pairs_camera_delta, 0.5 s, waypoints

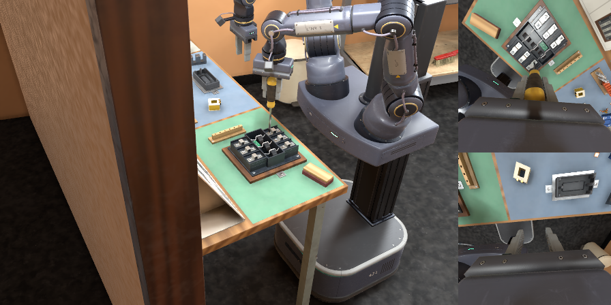R 49 -348 1796, 1 77 64, -48 -56 67, 45. L 129 -178 1541, 1 77 64, -95 -20 25, 29. Base. Camera 1915, 0 -77 -64

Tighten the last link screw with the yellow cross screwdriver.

R: position x=+0 y=+0 z=+0 | L: position x=+1 y=+5 z=+0 rotation rx=+0.5 ry=+46.6 rz=+38.8 grip=-29
